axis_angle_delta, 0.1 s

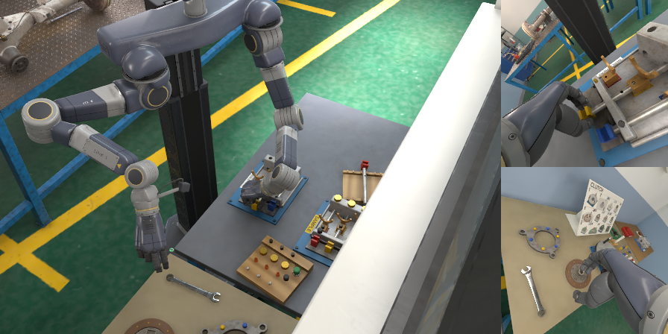R 421 -420 221, 0 0 -100, 88 -47 0, 44, tips 16 17 124, 24 76 125, 6 76 126, -10 41 66, -21 39 60. L 310 -11 35, -1 -1 -100, 94 35 -1, 16, tips 15 -29 124, 24 -60 126, 6 -60 125, -10 -43 56, -22 -42 51. Base. Camera 1199 -712 1358, -56 43 -71, 62 78 -2

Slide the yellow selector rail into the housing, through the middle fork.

right position: 0.0 0.0 0.0; gripper: 4.4; thumb: 0.0 0.0 0.0; index: 0.0 0.0 0.0; middle: 0.0 0.0 0.0; ring: 0.0 0.0 0.0; little: 0.0 0.0 0.0
left position: -0.2 0.6 0.1; rotation: 0.80 0.30 -0.52 0.1; gripper: 0.1; thumb: 0.2 -1.6 -0.5; index: -0.2 1.0 -0.3; middle: 0.0 0.7 -0.3; ring: 0.0 0.0 0.0; little: 0.1 0.1 0.1
base: 0.0 0.0 0.0
